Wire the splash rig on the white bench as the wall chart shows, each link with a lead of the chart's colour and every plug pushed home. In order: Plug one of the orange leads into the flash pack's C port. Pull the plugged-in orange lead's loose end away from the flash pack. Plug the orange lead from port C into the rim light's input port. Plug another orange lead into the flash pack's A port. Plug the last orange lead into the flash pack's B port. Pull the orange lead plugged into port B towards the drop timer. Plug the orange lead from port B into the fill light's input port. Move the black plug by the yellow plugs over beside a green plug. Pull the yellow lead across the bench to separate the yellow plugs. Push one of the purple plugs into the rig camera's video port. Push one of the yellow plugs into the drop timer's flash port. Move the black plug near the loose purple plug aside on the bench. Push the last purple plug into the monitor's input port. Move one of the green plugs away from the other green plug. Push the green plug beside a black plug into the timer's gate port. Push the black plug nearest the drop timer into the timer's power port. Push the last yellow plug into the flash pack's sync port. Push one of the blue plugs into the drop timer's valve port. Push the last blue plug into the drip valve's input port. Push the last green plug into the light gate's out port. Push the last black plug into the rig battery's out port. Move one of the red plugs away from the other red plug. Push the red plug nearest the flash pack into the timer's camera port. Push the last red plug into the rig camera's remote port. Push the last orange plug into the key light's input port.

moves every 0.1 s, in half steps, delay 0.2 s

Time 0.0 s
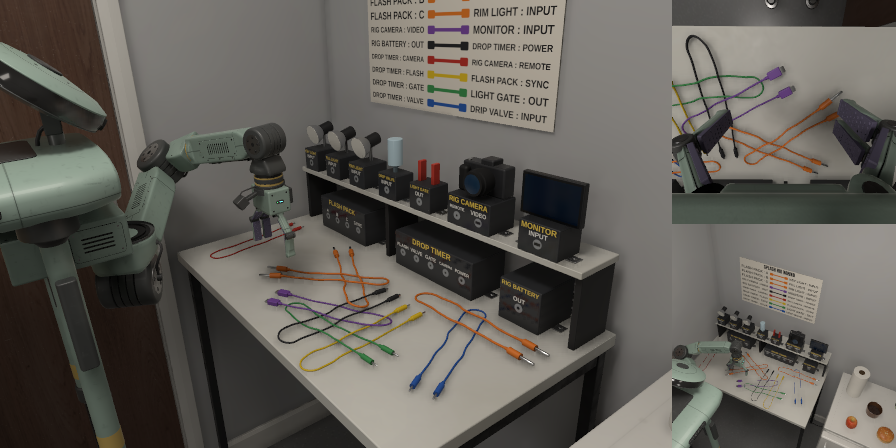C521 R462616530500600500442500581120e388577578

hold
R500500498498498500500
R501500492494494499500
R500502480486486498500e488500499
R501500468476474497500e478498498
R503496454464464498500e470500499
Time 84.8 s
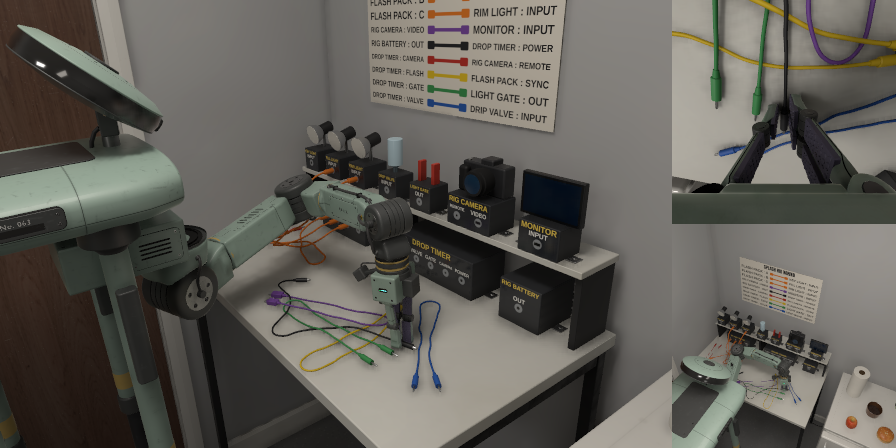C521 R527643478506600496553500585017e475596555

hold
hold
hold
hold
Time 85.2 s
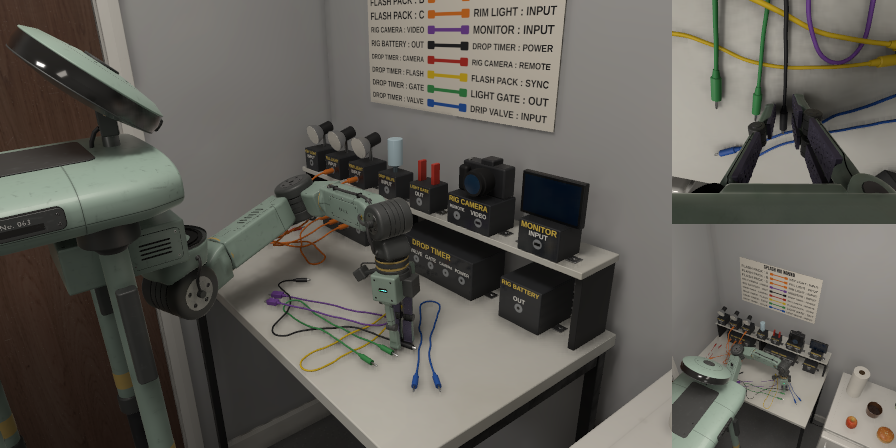C521 R527643478506600496553500585021e475596555

hold
R500496500
R500484500
R500468500500496500500
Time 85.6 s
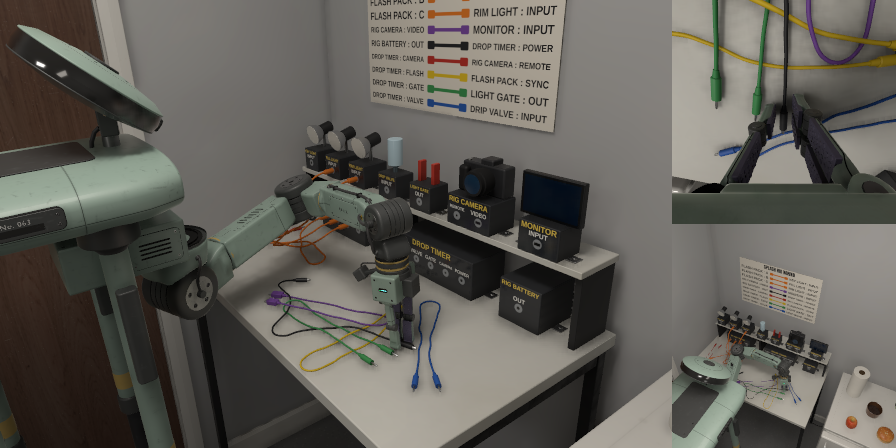C521 R527643478506600496553500585021e475596555

R498448504500480500500
R497438512502462502500e485450494
R495442528502440504500e472444499
R493452544502422504493e461448506
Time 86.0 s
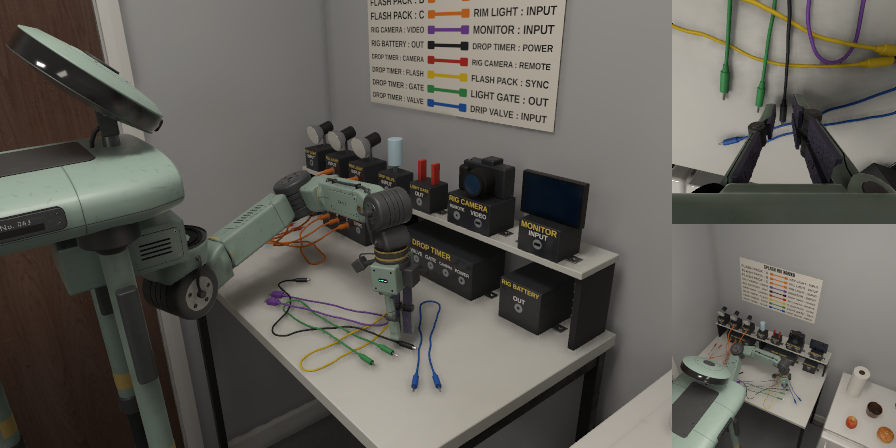C521 R527636478507600496548500588021e474592555

R490476557500416504500e454462515
R487500565499416506500e447476522
R486518569499414506500e447484524
R489526565500414504500e457506527
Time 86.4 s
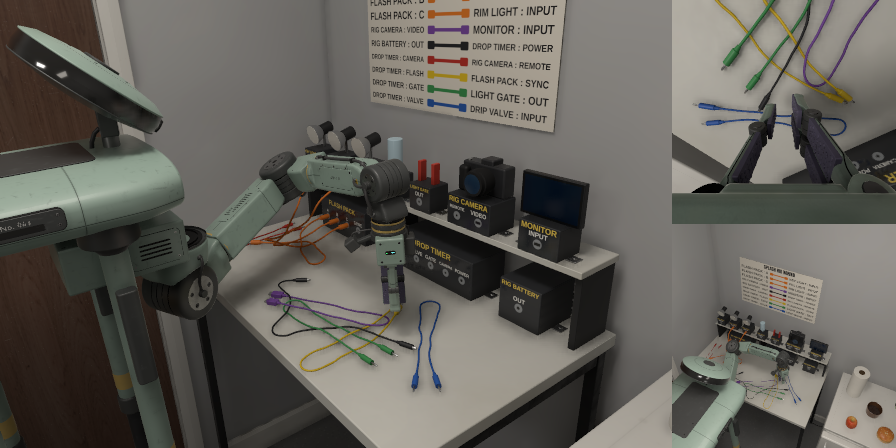C521 R526626487505600500496500600017e466582556

R490534559498422504500e467526529
R491540549498434504500e469526525
R495534532500458502500
R497526514500482500500
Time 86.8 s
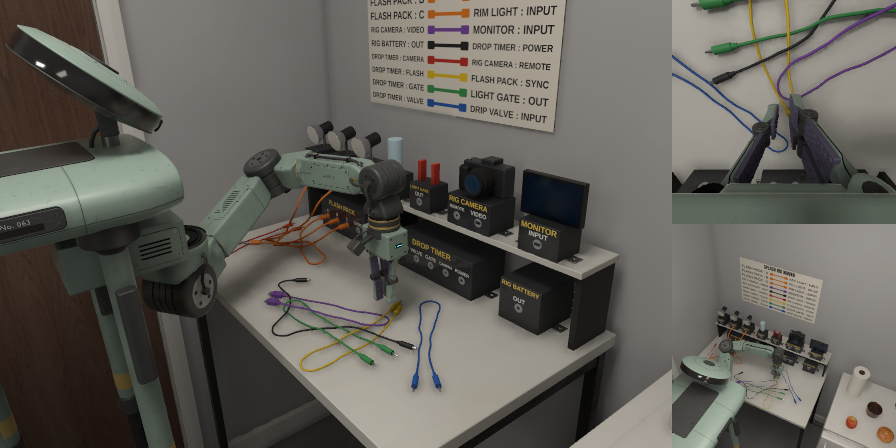C521 R523632501501600500437500578014e456583562

R500516502500494500500
R500508500
hold
hold
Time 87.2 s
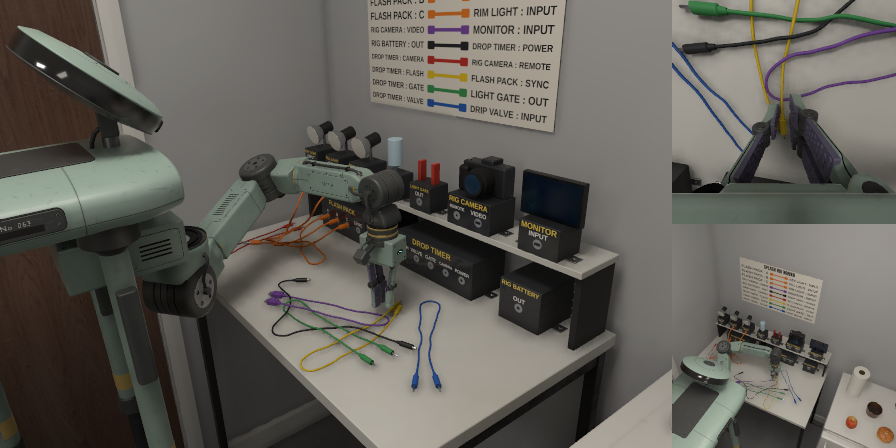C521 R522638505500600500422500563014e454585564

hold
R498508498
R494514495
R496516496
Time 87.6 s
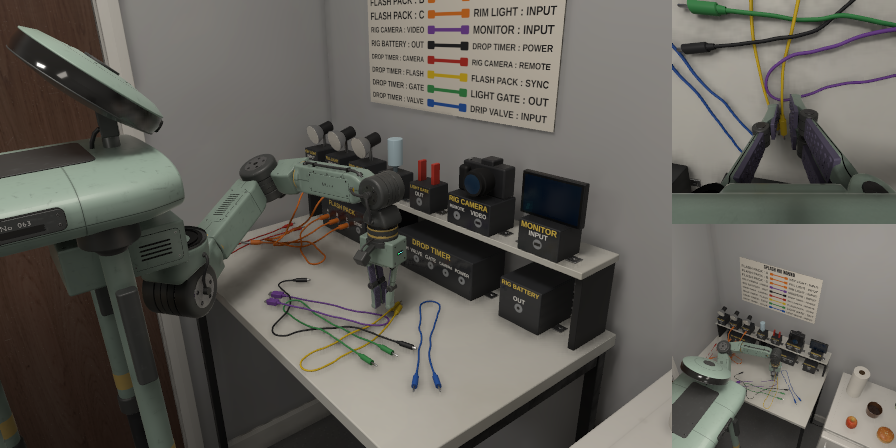C521 R522638505500600500423500563014e454585564

R500516498
R500514500
R500512500
R500508500
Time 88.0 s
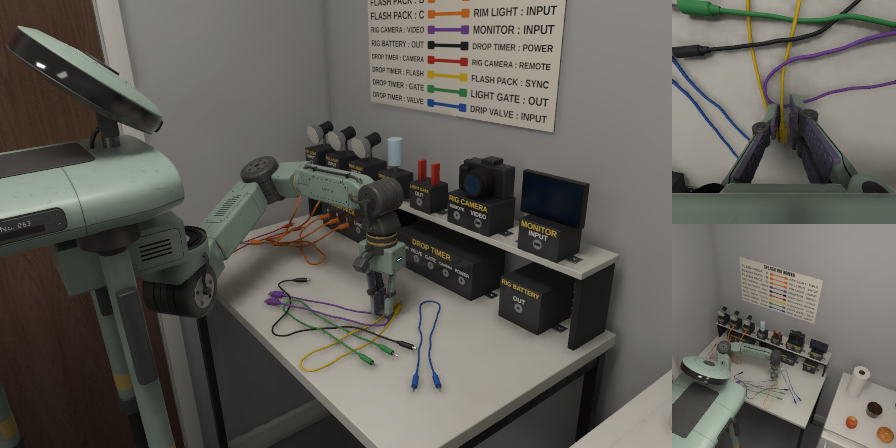C521 R521642505500600500423500563014e454587565

hold
hold
R500500500500500500493
R500500500500500500486
hold
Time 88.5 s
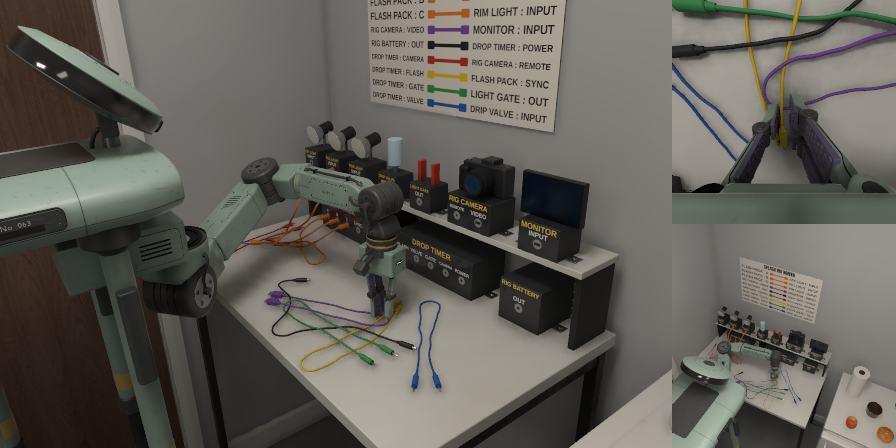C521 R521643505500600500423500563014e454588565

hold
hold
hold
hold
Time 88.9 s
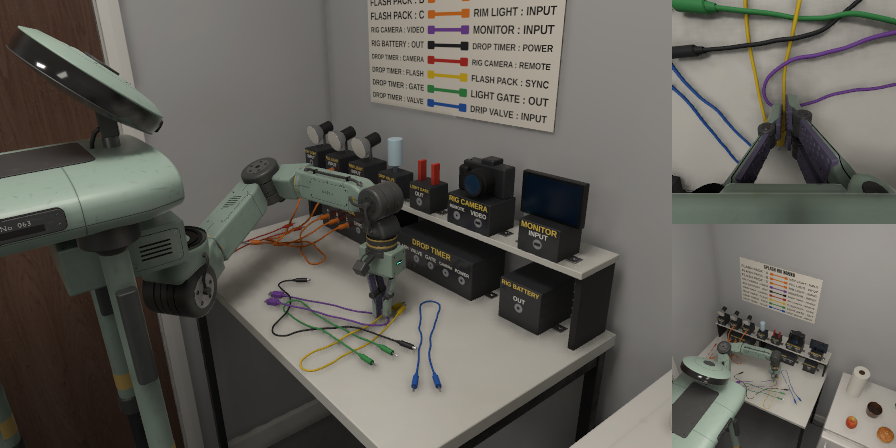C521 R521643505500600500423500563003e454588565

hold
hold
hold
hold
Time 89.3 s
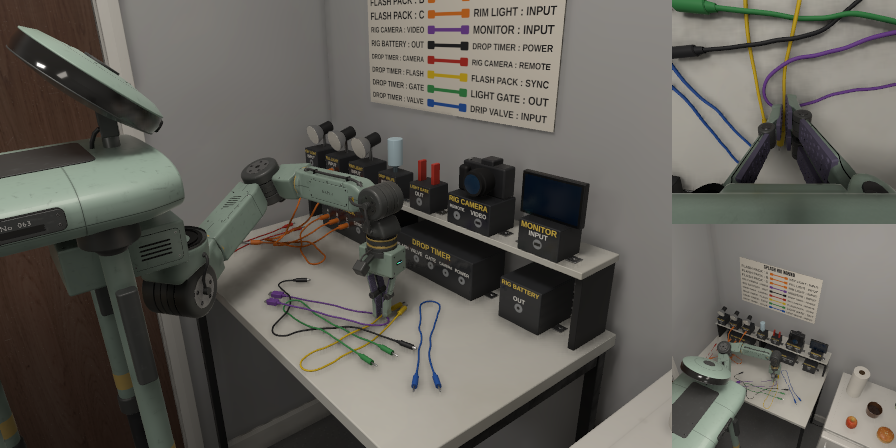C521 R521643505500600500423500563003e454588565

R500490500
R498480498500498500500
R492472497500488500500
R487470495500474500500e487470495
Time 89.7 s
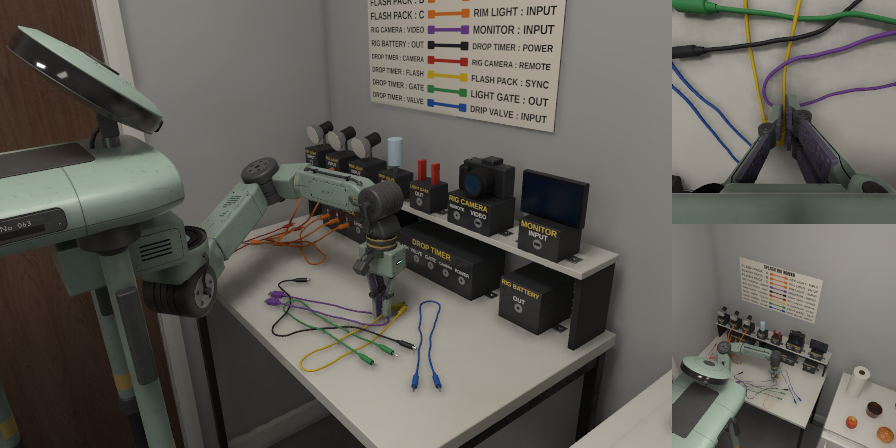C521 R521642505500600500423500563003e454587565

R479474494500454500500e484482500
R470482495500436500500e483498506
R464490496500422502500e475490505
R458494497500416502500e473496509
